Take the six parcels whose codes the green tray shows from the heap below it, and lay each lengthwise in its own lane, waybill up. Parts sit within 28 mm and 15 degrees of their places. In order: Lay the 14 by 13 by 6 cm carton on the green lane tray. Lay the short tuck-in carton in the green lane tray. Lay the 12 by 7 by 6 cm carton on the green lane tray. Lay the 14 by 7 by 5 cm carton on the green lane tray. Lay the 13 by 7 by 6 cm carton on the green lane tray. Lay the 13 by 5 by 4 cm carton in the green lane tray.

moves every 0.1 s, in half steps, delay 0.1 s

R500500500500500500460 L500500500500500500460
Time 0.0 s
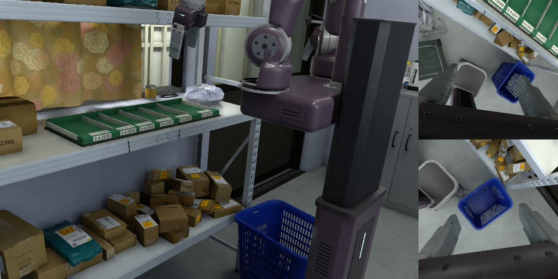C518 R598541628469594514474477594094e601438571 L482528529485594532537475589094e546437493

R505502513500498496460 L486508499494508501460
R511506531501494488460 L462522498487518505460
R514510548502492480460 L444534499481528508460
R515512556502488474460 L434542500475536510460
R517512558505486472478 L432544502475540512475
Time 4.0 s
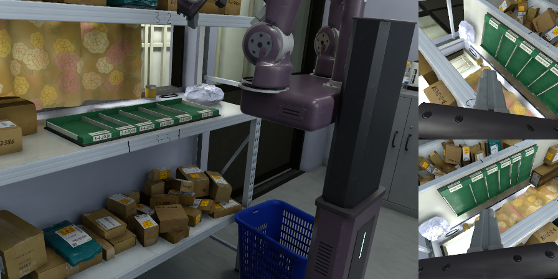C518 R536506612437578498447456427000e605436557 L488508566504569572445562444000e539437494

R471458441492478497500 L531446473478532522500
R478466454494482499500 L528452477480528518500
R487478471496488500500 L520468484487520511500
L509486493
R496496500
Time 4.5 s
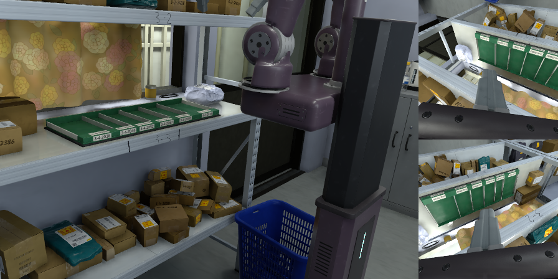C518 R532499602441579487456455422000e607436556 L494499561507579561427546450000e546437490

hold
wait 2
L502498500
hold
L502498500
hold
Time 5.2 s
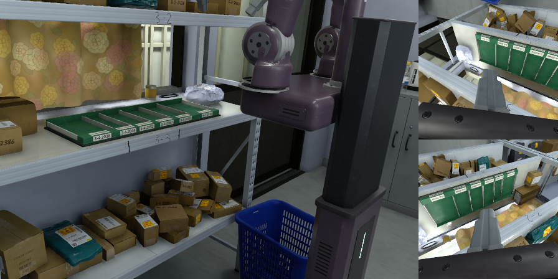C518 R531499602440579487456454423000e607436556 L494499561508579561427546450000e546437490

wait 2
R500500498 L500500498
R500508498e500510500 L500508498e500508500
R500518500e500520500 L500518500e500520500
R500526500e500530500 L500526502e500530500
R500532500e500536500 L500532500e500536500
R500542500e500540500 L500542500e500542500
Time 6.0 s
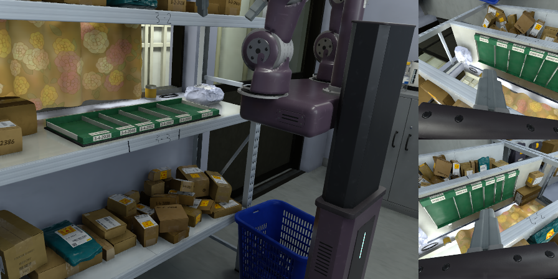C518 R531504602440579487456454423000e607442556 L494504561508579561427546450000e546442490

R500550500e498542502 L500550500e498542500
R500550500e498542502 L500550500e498542500
R500546500e500542500 L500546500e500542500
R500542500e500542500 L500542500e500544500
R502540500e500542500 L500542498e500542500
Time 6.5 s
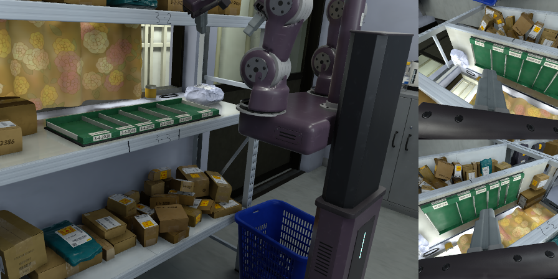C518 R531517602440579487457454423000e607453557 L494517561508579561427546450000e546454490

R502538500e500542500 L500538498e500540500
R500540500e500542500 L500540500e500542500
R498542500e500542500 L500542500e500542500
R500542500e500544500 L500542500e500544500
R500542500e500544500 L500542500e500544500
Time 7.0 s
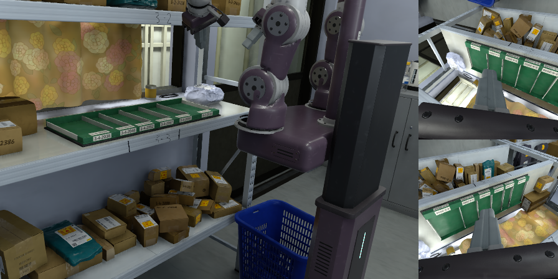C518 R531529602440579487457454423000e607465557 L494529561508579561427546450000e546465490

R500540500e500542500 L500540500e500542498
R500542498e500542500 L500542500e500542500
R502540500e500542500 L500540500e500542500
R500542500e500542500 L500542500e500542500
R500540500e500542500 L502540498e500542498
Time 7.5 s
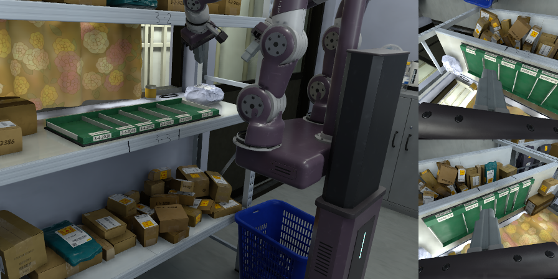C518 R531540602440579487457454423000e607476557 L494540561508579561427546450000e546476490

R500540500e500542500 L500540500e500542498
R500540500e500542500 L500542500e500542500
R500542500e500542500 L500542500e500542500
R500540500e500542500 L500538500e500542500
R502540500e500544498 L500540500e500542500
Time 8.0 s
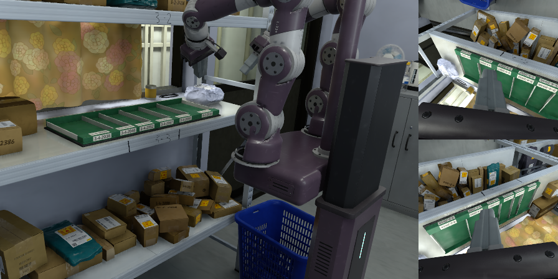C518 R531551602440579487456454423000e607487557 L494551561508579561427546450000e546487490

R500542500e500544500 L500542500e500544500
R500542500e500544500 L500542500e500544500
R500544498e500544500 L500544498e500544500
R500540498e500544498 L500540498e502544498
R500534500e502544498 L500534500e502544498
